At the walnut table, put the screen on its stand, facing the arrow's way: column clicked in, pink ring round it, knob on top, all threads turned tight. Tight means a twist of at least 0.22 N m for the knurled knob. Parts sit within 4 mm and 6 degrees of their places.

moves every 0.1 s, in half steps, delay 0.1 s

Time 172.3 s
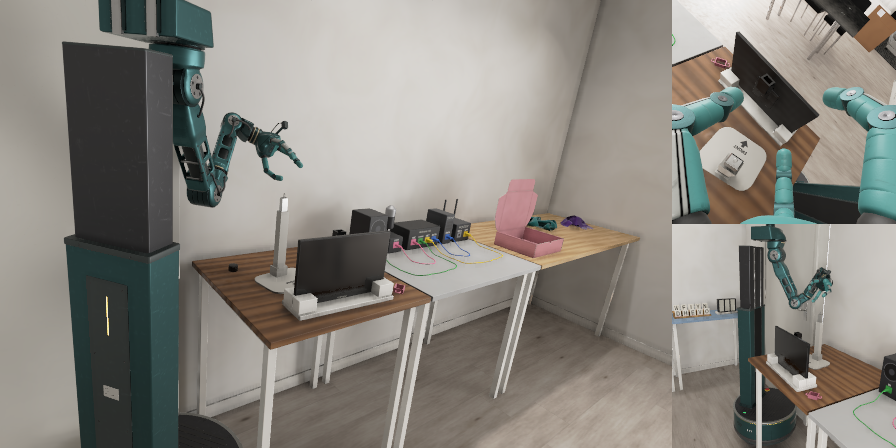C516 R471551593576552461452505413078t500451652i540523652m459523652e407574562

R602492429516488506500t500499500i503502500m497502500
R601490428516488506500m494503501
R599492424515488505500t500501500i502501500m498501500
R597490423516488503500t500501500
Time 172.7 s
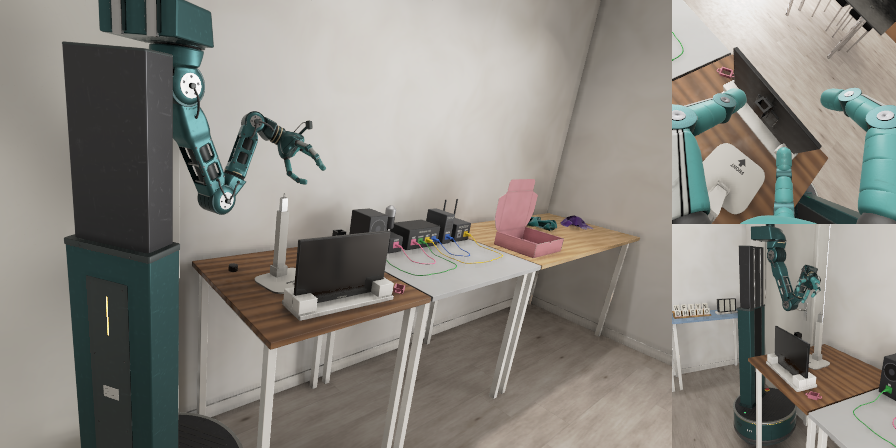C516 R492550578576559474459513410082t500450652i543525652m457525653e420575553

R596490421516486503500t500503500i498499500m502499500
R594490417516484503500t500505499i493496499m507496499
R593492416517484501500t500502500i498499500m502499500
R590490413517486501500t500505500i494497500m506497500
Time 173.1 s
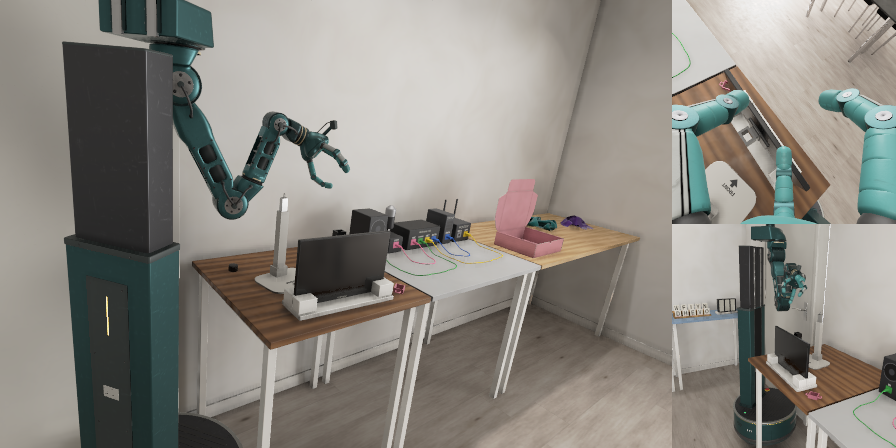C516 R512548561577563489468523408073t500455652i539522652m462522652e433574540

R585490412516486503500t500499501i500500501m500500501
R576490420514486502500t500500501
R561492434513486500500i501501500
R543494453511490499500t500501500
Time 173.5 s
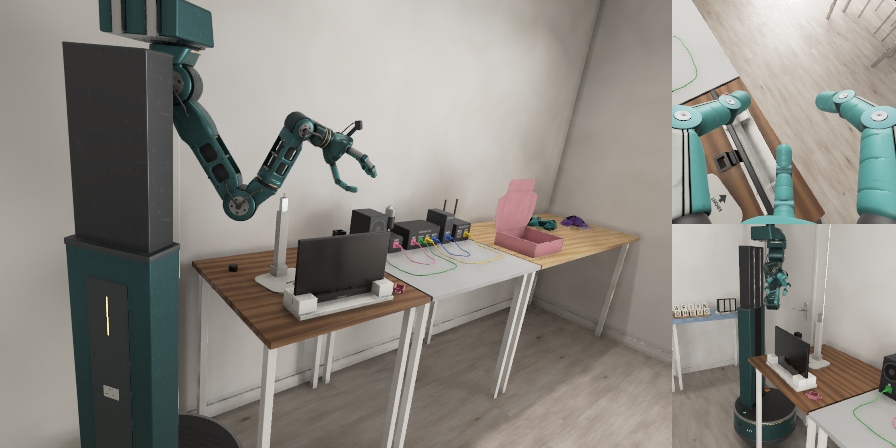C516 R528546544576564503477532408072t500455653i538522653m462522653e443569527

R527494471
R513498488503498500500
hold
hold
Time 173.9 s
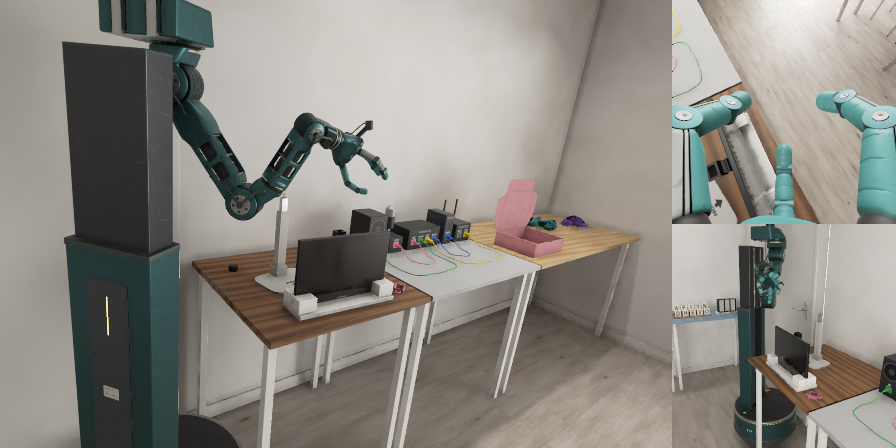C516 R532546540576564508479535409072t500456653i538522652m462522653e445568523

hold
hold
B499500502
B497500506
B494500511
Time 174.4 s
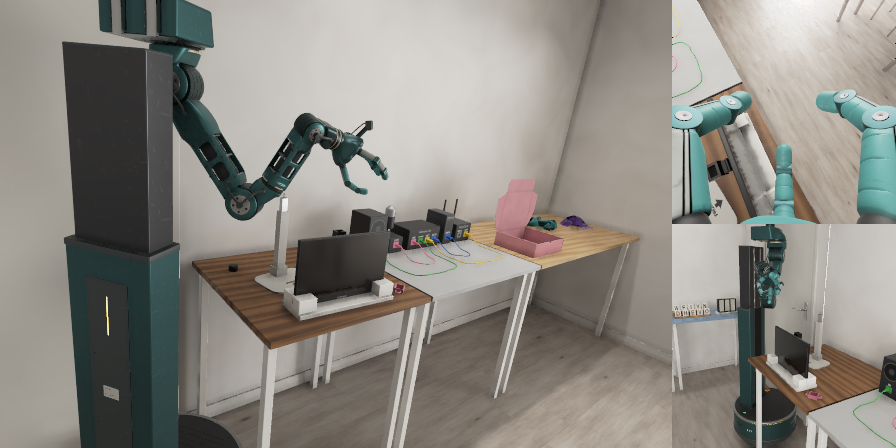C516 R532546541576564508480535409072t500456653i538522652m462522653e445568523

B491500516
B489500520
B487500524
B485500529
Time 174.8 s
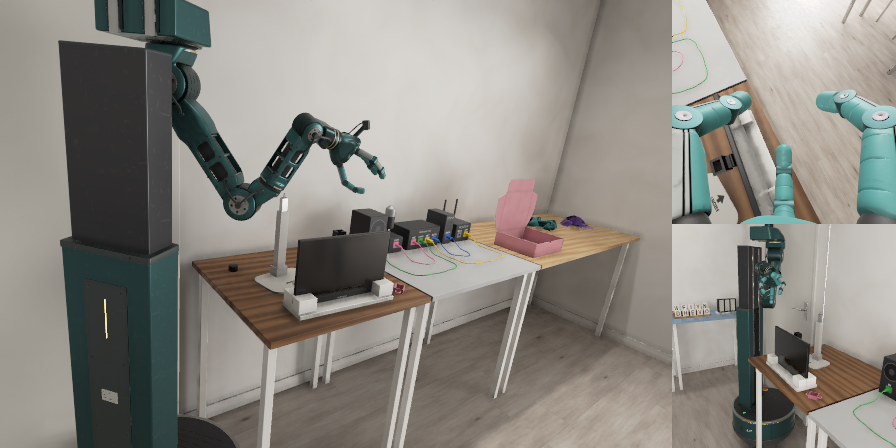C516 R529546544576564511484535408072t500456653i538522652m462522653e443568522

R499500502 B482499533
B480499537
B478499541
B476499544
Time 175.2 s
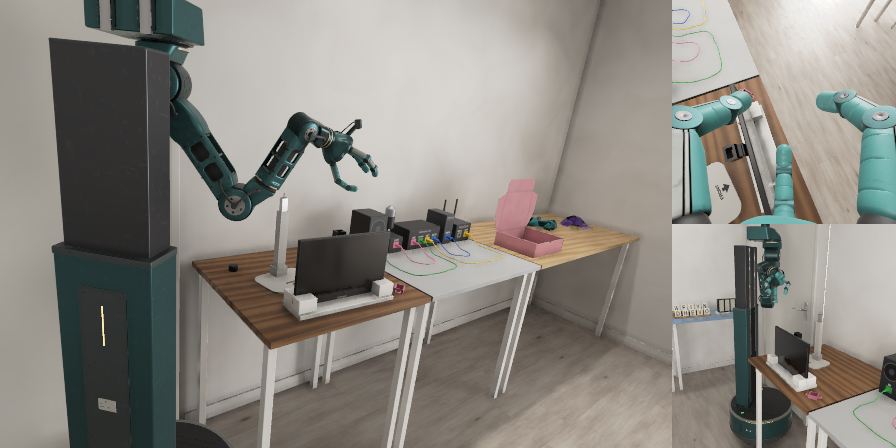C516 R523546550574564519494535407072t500456653i538522652m462522653e439568519

B473499548
B471499552
B469498556
R500498500 B468498560
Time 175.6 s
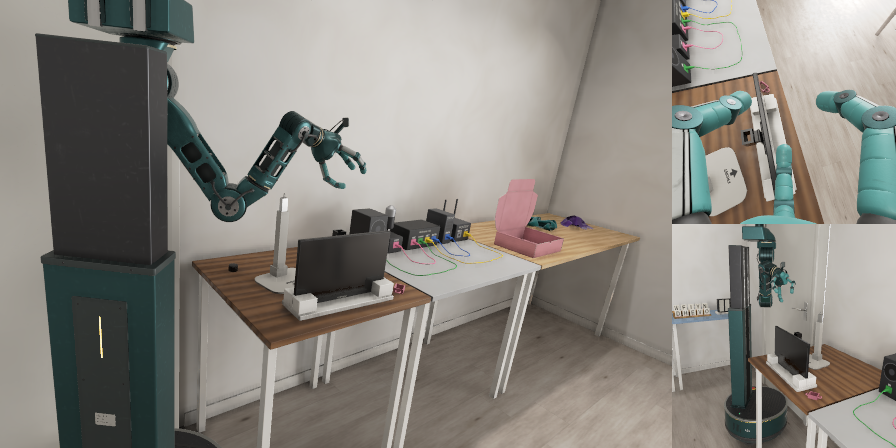C516 R513546557571564530507535407072t500456653i538522652m462522653e434568514

B466498562
B464498565
B462497569
B461497572
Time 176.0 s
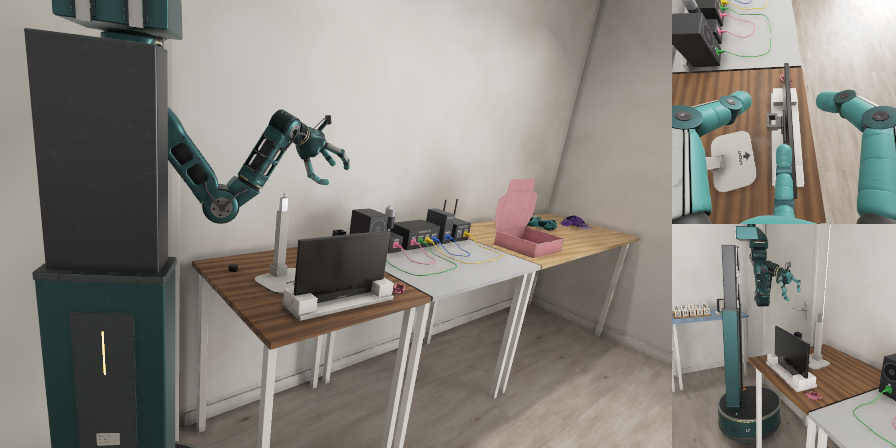C516 R499546565564564543525535410072t500456653i538522652m462522653e430568508

B460497573
B458497574
R500502500500498500500 B457497578
B456496580
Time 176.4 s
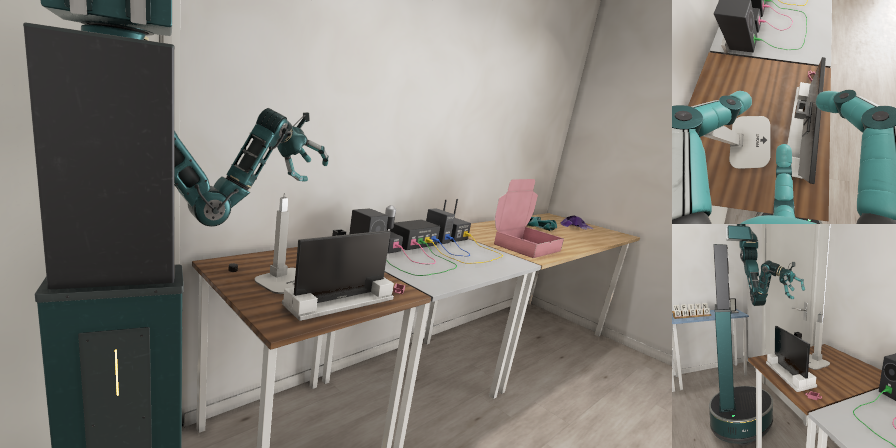C516 R481546570553564556544535418072t500456653i538522652m462522653e426568498

B455496583
B454496582
B453496583
R502500501 B453496585
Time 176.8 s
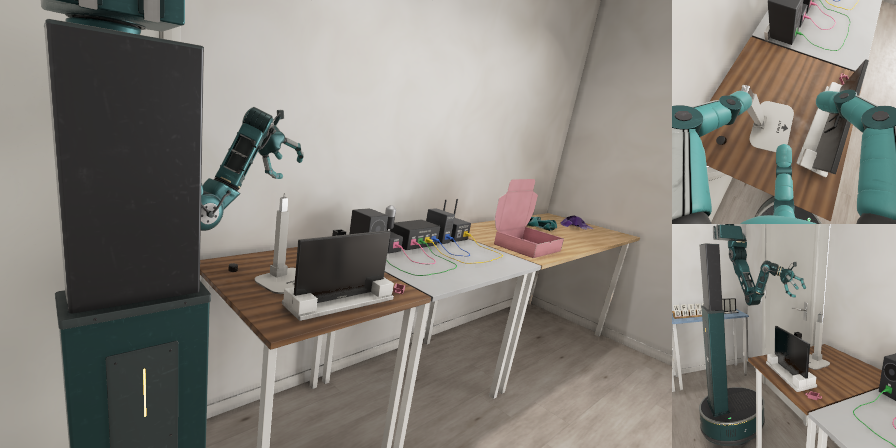C516 R459546570537564567564535431072t500456653i538522652m462522653e424568488

B452496587
B452496588
B452495588
B452495589
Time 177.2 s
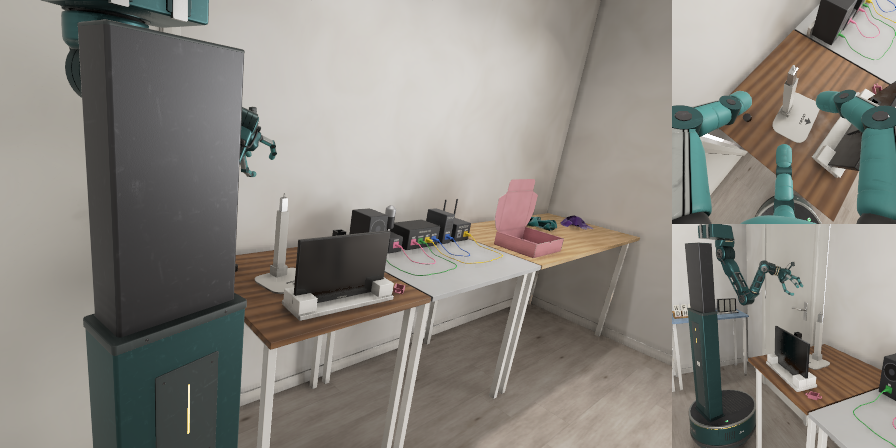C516 R438546565518564575579535450072t500456653i538522652m462522653e425568476

B451495587
B451495586
R502500501 B452495586
B452495586
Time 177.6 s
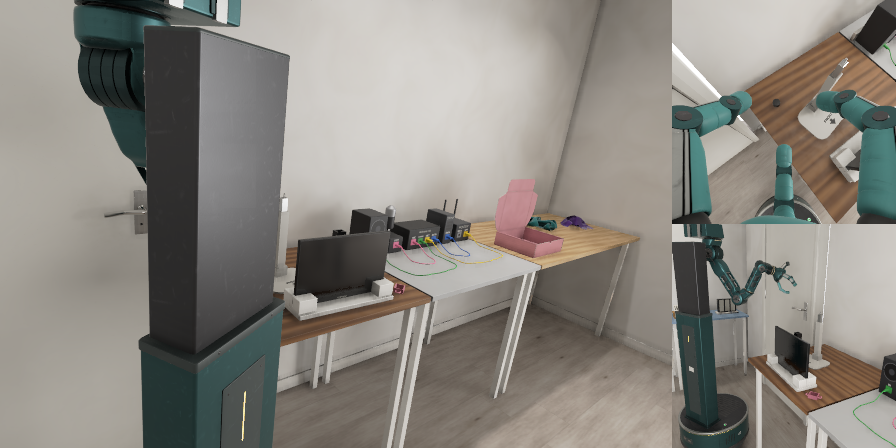C516 R418546555498564577590535473072t500456653i538522652m462522653e430568466

B453495584
B453496583
B454496581
B455496581
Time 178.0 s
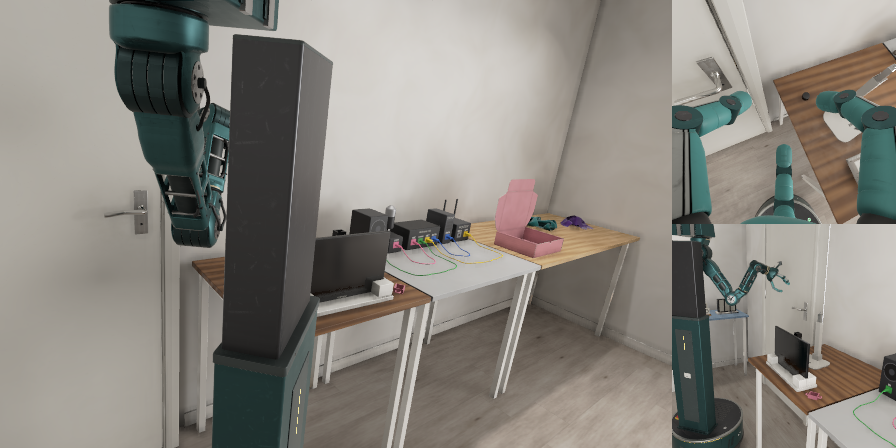C516 R402546540478564574594535497072t500456653i538522652m462522653e436568457

B456496579
B458496575
B458496573
B460496570
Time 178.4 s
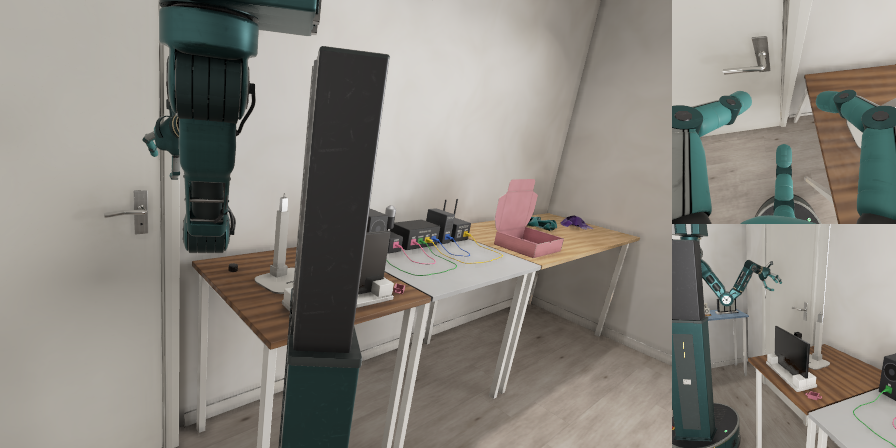C516 R391546522461564566591535520072t500456653i538522652m462522653e444568450

B461497567
B463497564
B464497561
R499500502 B466497558
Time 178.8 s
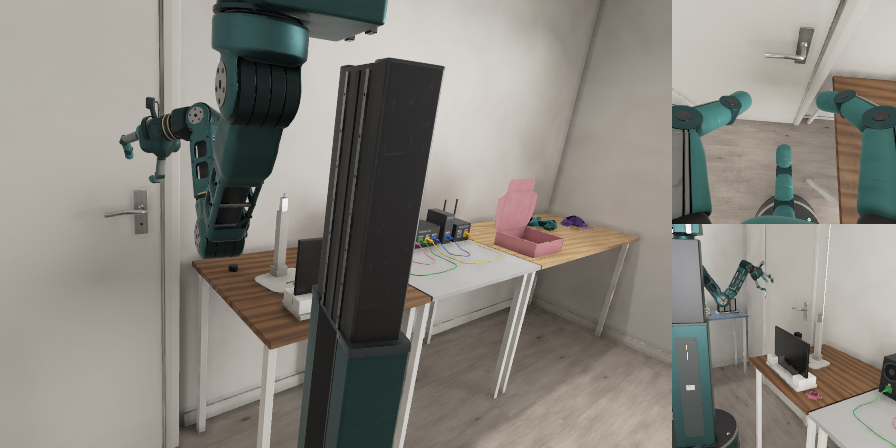C516 R385546505448564556585535539072t500456653i538522652m462522653e452568446

B468498553
B469498549
B471498547
R502500501 B473498544
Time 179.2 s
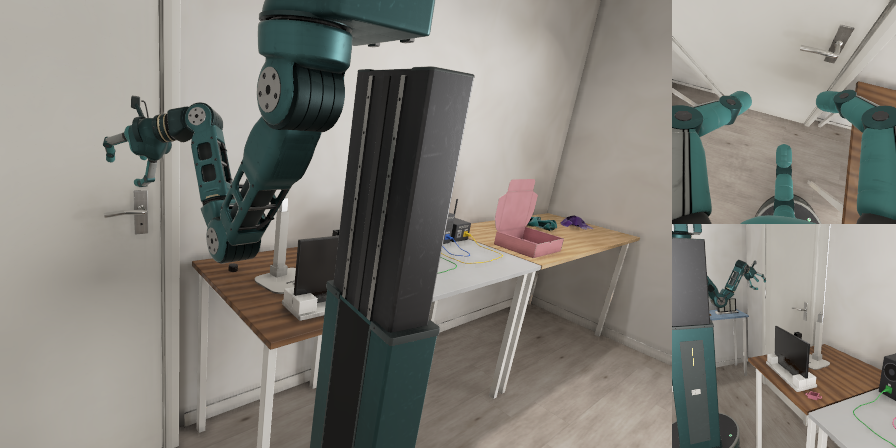C516 R383546490438564546577535554072t500456653i538522652m462522653e459568444

B476499539
B478499534
B480499532
B481499530
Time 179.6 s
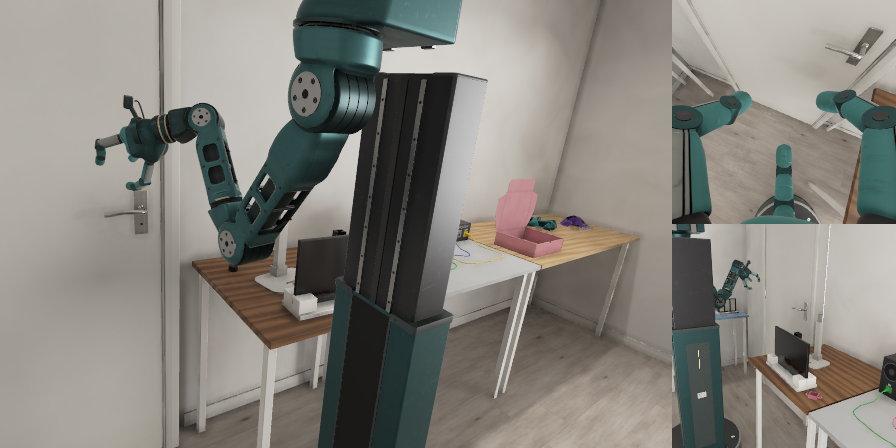C516 R384545479433564537569535563072t500456653i538522652m462522653e465568444

B484499526
B486499522
B489499518
R499500502500502500500 B491500515
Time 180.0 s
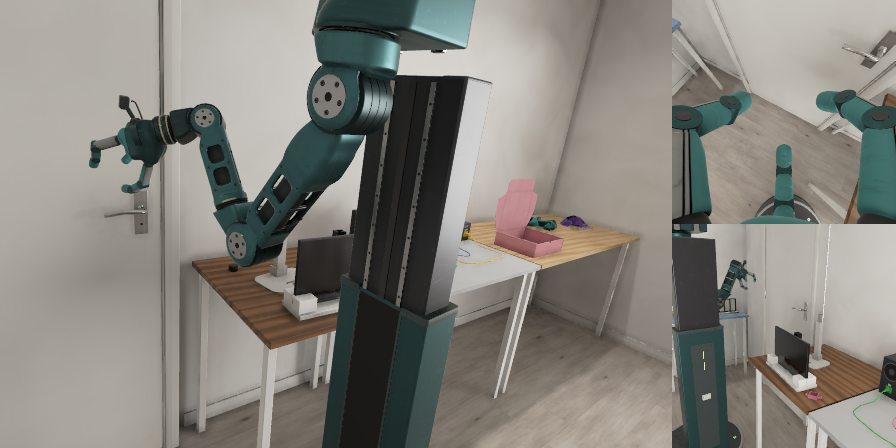C516 R385546473430564532564535569072t500456653i538522652m462522653e469568444

B494500512
B496500509
hold
hold
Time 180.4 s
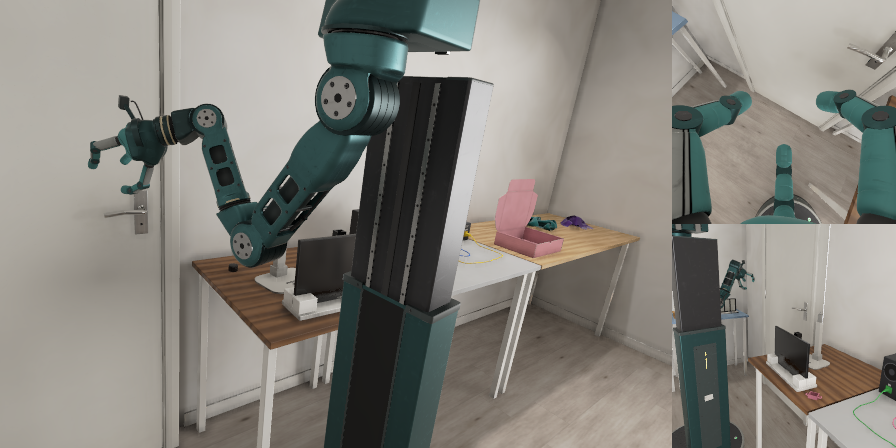C516 R385546471429564531562535570072t500456653i538522652m462522653e470568444

hold
B499500500
B495500498
B488500496
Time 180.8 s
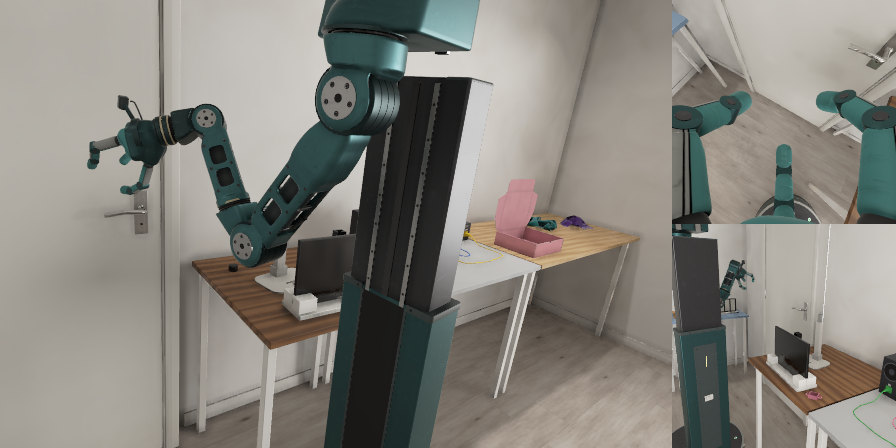C516 R385546471430564531562535570072t500456653i538522652m462522653e470568445

B481500494
B474500489
B468501485
B462501482
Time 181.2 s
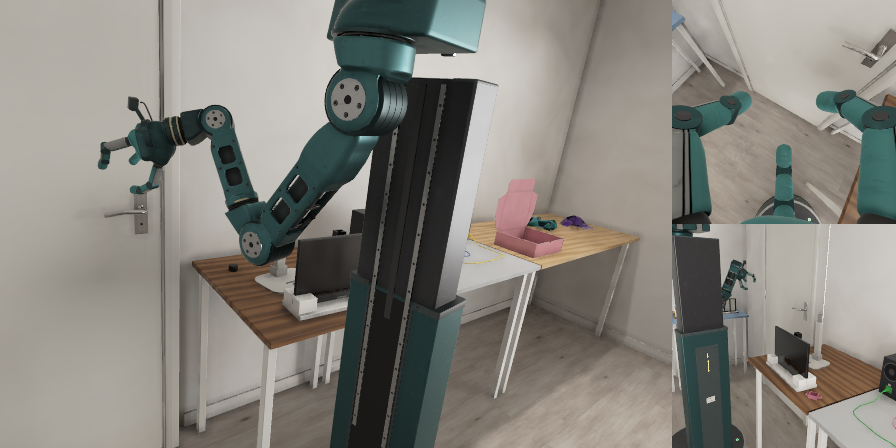C516 R392546478430564531563535569072t500456653i538522652m462522653e477568452

B456501482
B451502482
B446502480
B441502481
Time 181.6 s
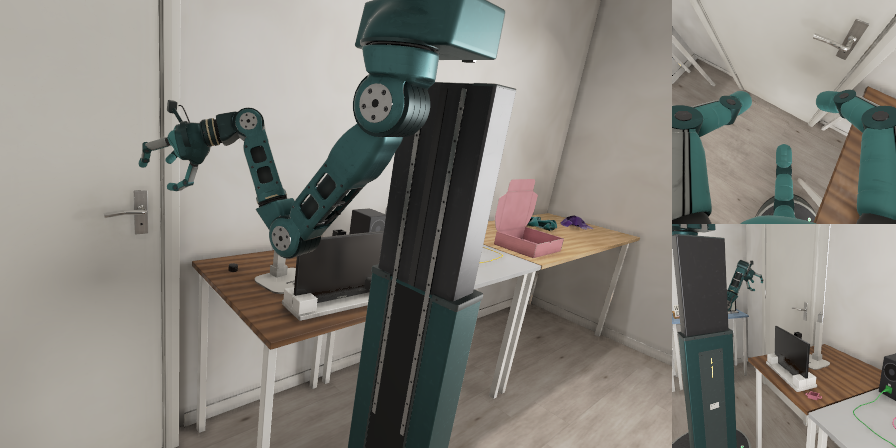C516 R407546497431564534566535567072t500456653i538522652m462522653e493568469

B437502481
B433503480
B430503480
B428503482
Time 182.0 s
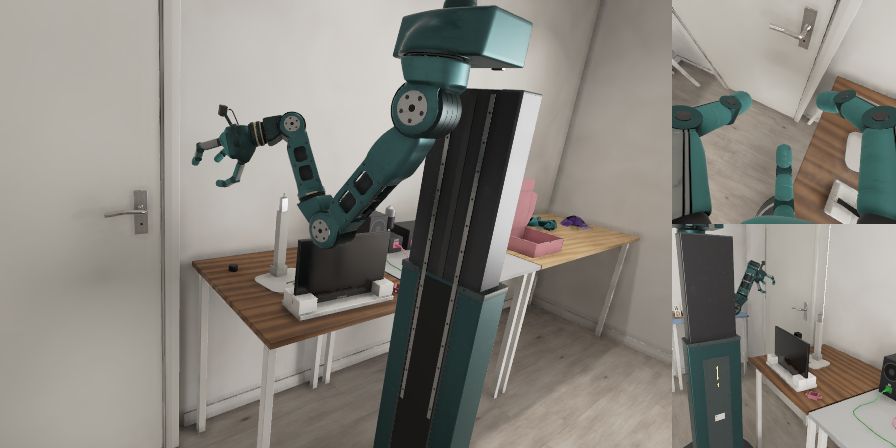C516 R431546524433564538569535563072t500456653i538522652m462522653e515568490

B427502483
B426502483
B425502482
B425503481
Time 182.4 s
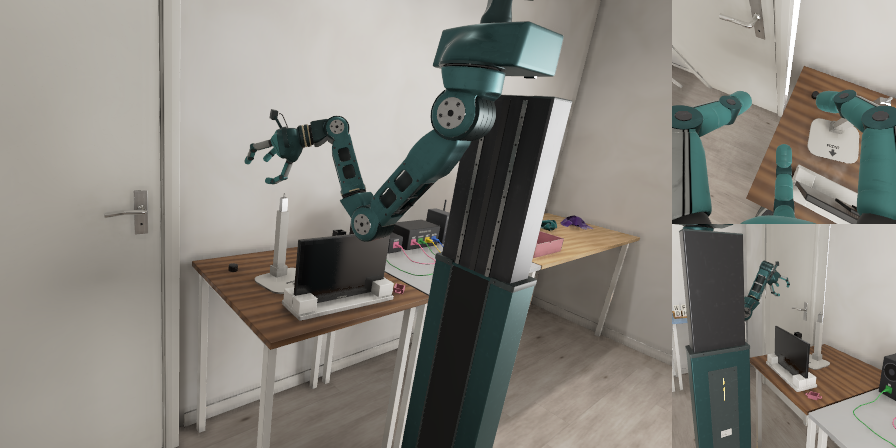C516 R459546550435564542573535559072t500456653i538522652m462522653e541568512

B427502482
B429502484
B432502485
B434502484
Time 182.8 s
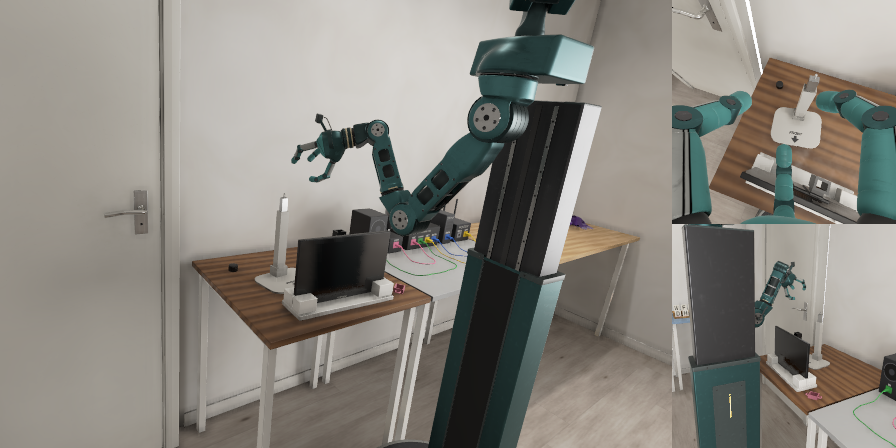C516 R489545576438564545576536554072t500456653i538522652m462522653e568568532

B437502486
B442501487
B447501488
B452501488
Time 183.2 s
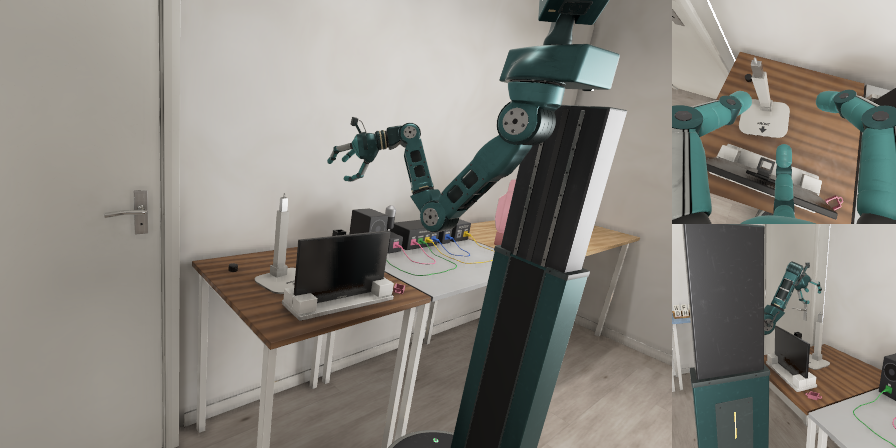C516 R514545595440564548578536551072t500456653i538522652m462522653e591568548

B457501489
B463501492
B469501494
B475501496
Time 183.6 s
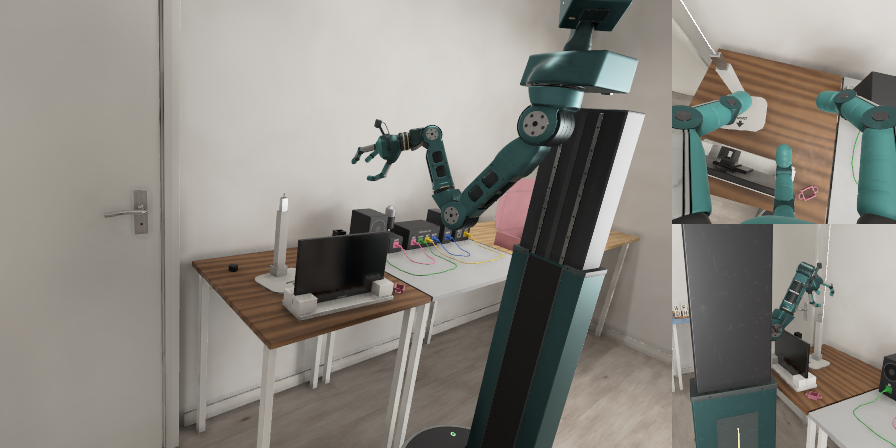C516 R532545608442564550580536548072t500456653i538522652m462522653e606568557

B482501498
B490500500
hold
hold
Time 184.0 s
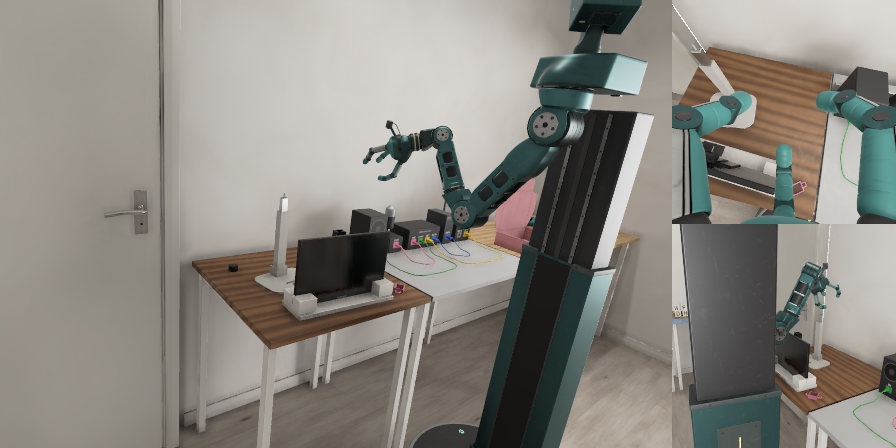C516 R539545611442564550580536548072t500456653i538522652m462522653e611568560

hold
hold
hold
hold
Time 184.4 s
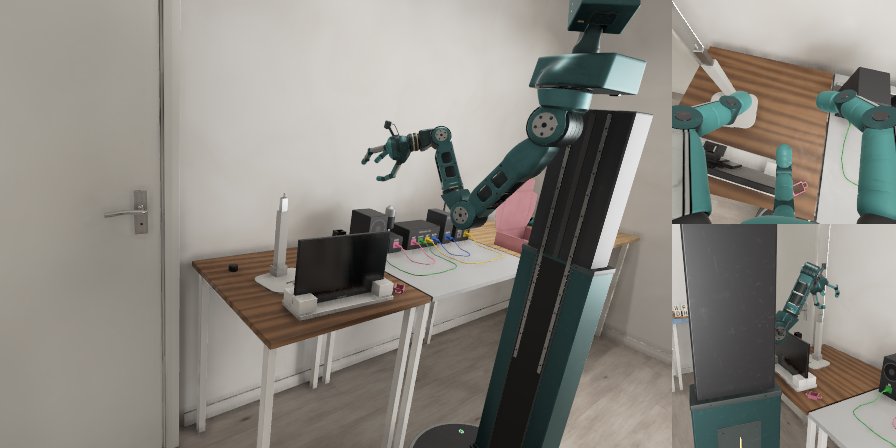C516 R538546611442564550580535548072t500456653i538522652m462522653e610568560

hold
hold
R498502499
R504512501498500499500
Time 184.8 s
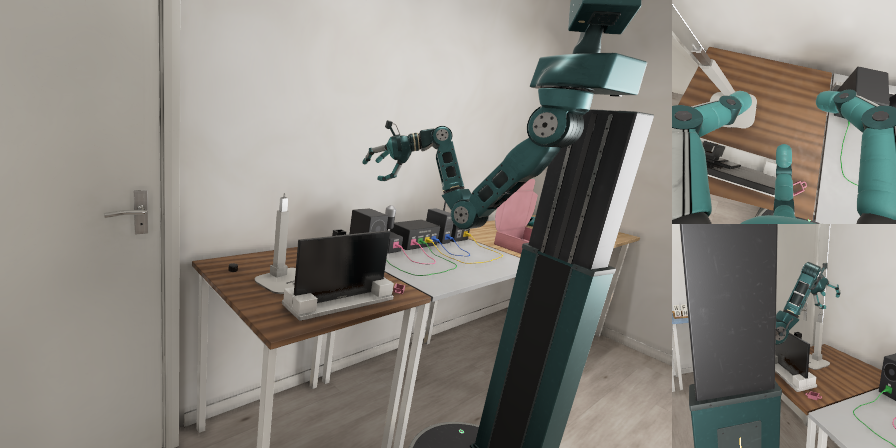C516 R538546611442564551581535548072t500456653i538522652m462522653e611568560

R512528502495502496500
R520550504491502492500
R529572503489504488500
R536592504486504486500
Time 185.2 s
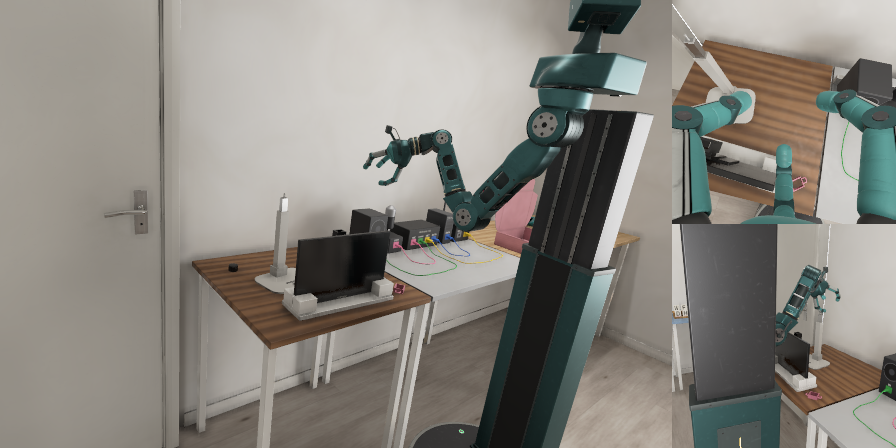C516 R541554612445569548582534545072t500456653i538522652m462522653e614571557

R540604505483506483500
R543610508480506483500
R546612508482506482500
R546612505480506480500
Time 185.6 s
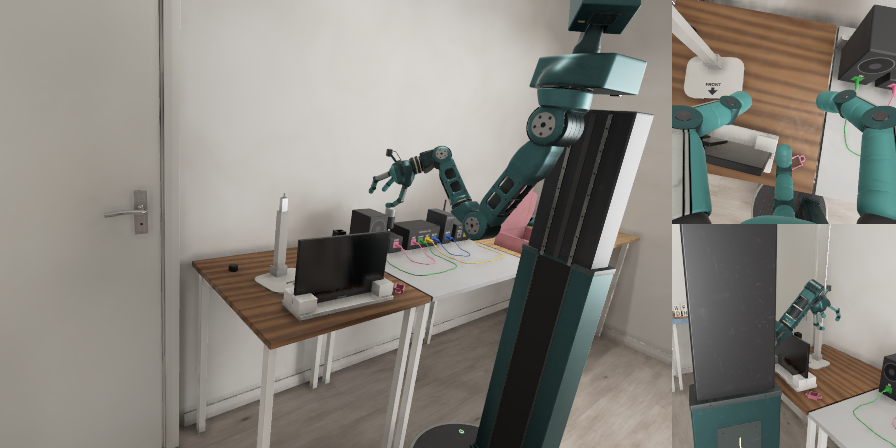C516 R550576613456580541588530537072t500456653i538522652m462522653e621575551

R544610504478506479500
R546610502477506478500
R547610501475506476500
R547608498474506475500
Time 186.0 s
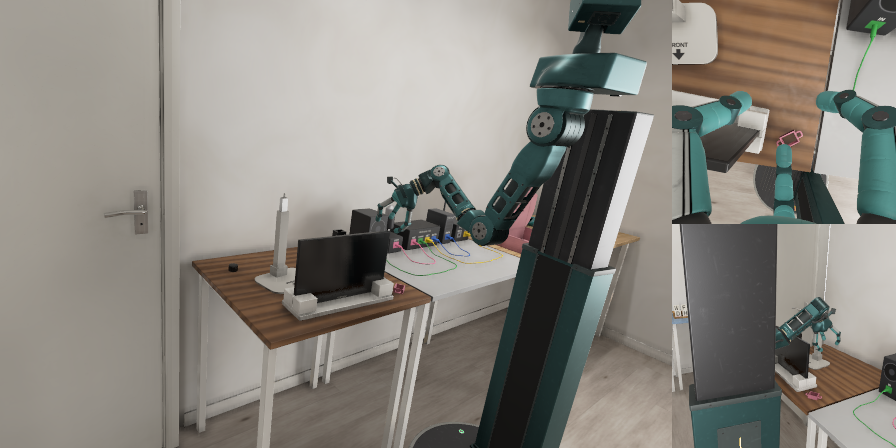C516 R561600613471591528593521529072t500456653i538522652m462522653e625577549

R546606495475506474500
R545606491475504474500
R543602487475504474500
R534586487480502478500
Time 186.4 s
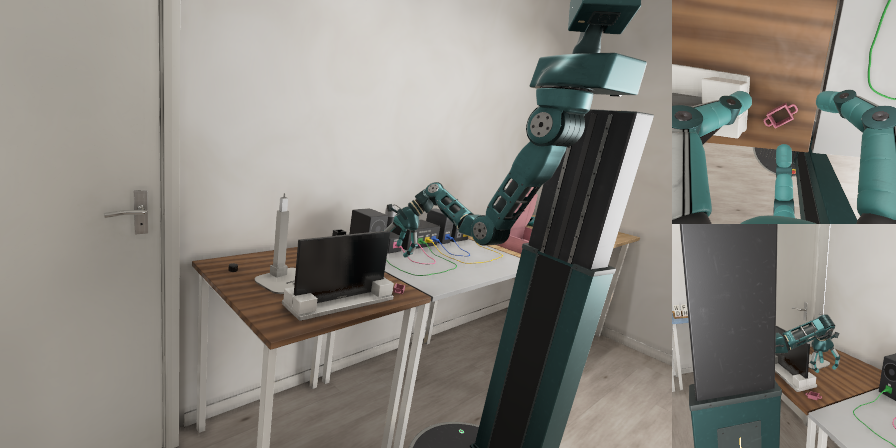C516 R571624611489599510597508523072t500456653i538522652m462522653e625576552

R525568490485502484500
R514546493492502491500
R507528495
R503512497498500499500
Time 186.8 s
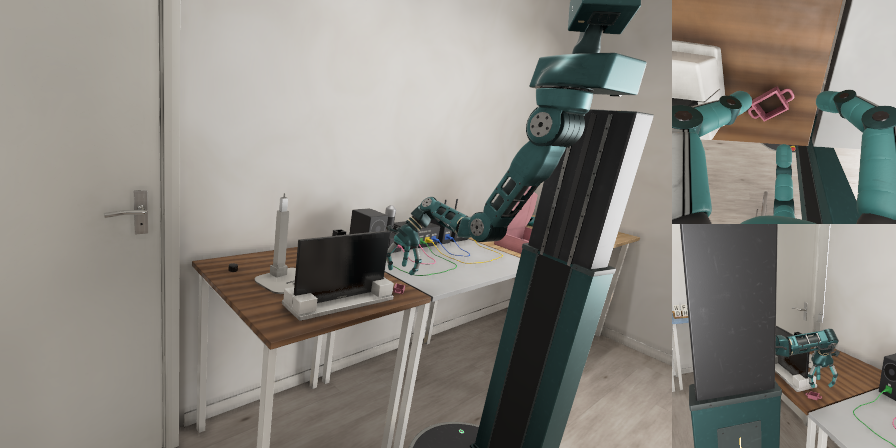C516 R576637608500600501598500521072t500456653i538522652m462522653e624575553

hold
hold
hold
R500508500
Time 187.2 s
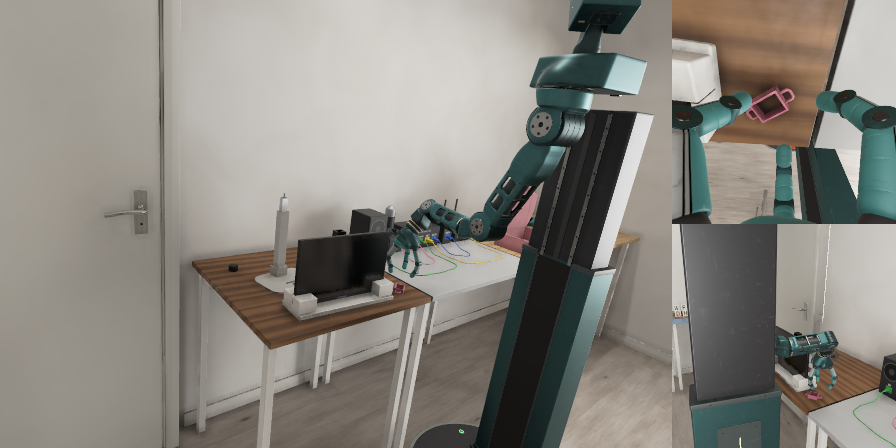C516 R576638608500600500598500521072t500456653i538522652m462522653e624575554

R500520500t500501500i499500500m501499500
R500532500
R502542501502498501500t500503500i498499500m503498500
R502546501t500504499i495497499m505497499
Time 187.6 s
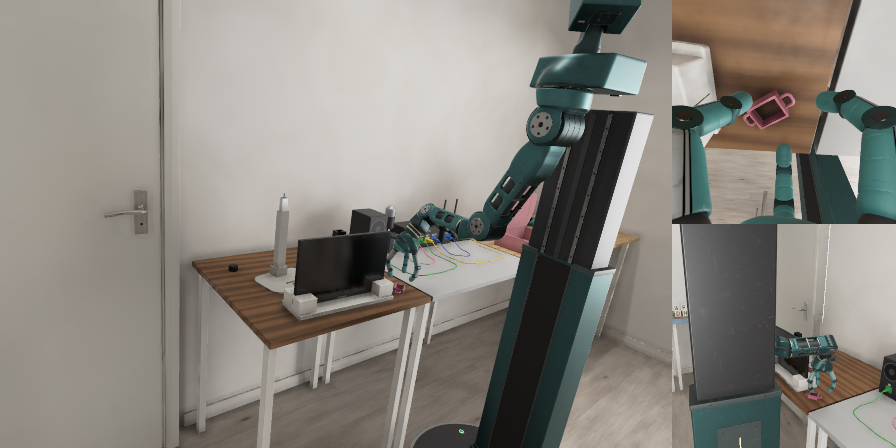C516 R576644608500600500598500522069t500457653i538522652m463521653e624574555

R502544501t500513497i485491496m515491495
R500534500t500504500i497498500m502499500
R501524498t500507499i492495499m509495498
R500514500t500497501i504502502m495503502
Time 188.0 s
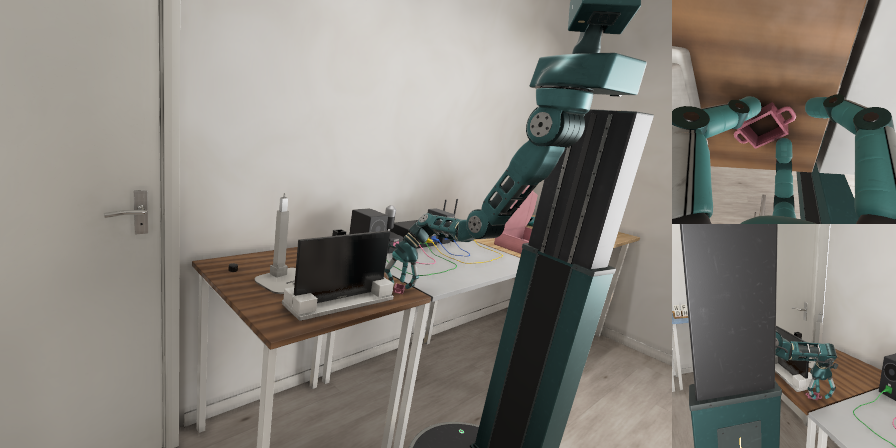C516 R576652608500600500598500522052t500465652i529517651m471517651e623573556

R500506500t500498501
hold
hold
hold
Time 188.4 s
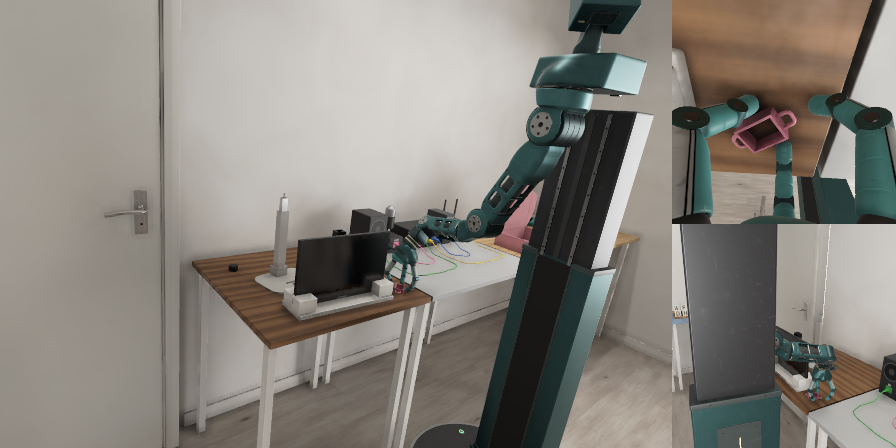C516 R576653608500600500598500522057t500463653i532518652m468519652e623573557

Rt500506500i495497500m505497500
Rt500511500i490494500m510494500
Rt500503500i499499500m502499500
Rt500505498i494497498m506497498
Rt500503500i498499500m502499500
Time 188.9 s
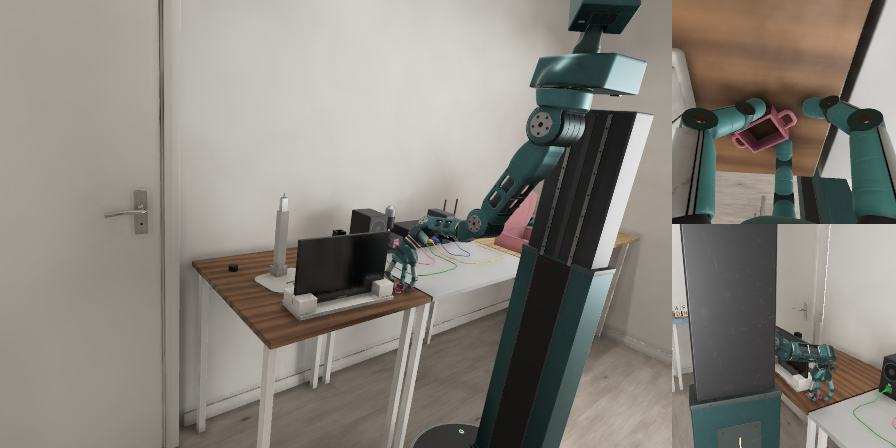C516 R576653608500600500598500522044t500470653i526515652m473515652e623573557

Rt500504500i496498500m503498500
Rt500498501m498501501
Rt500501499i498499499m503498499
Rt500504498i495497498m507496497
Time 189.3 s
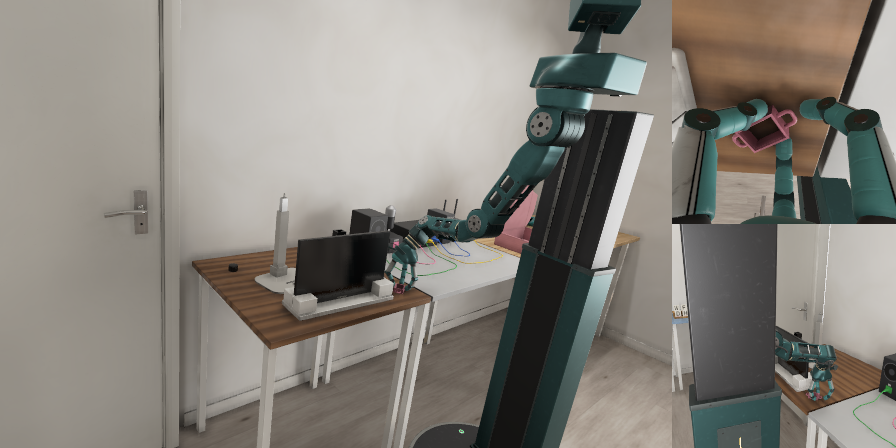C516 R576652608500600500598500522040t500471653i523513652m474515652e623573557

Rt500507498i494497498m508495497
hold
hold
hold
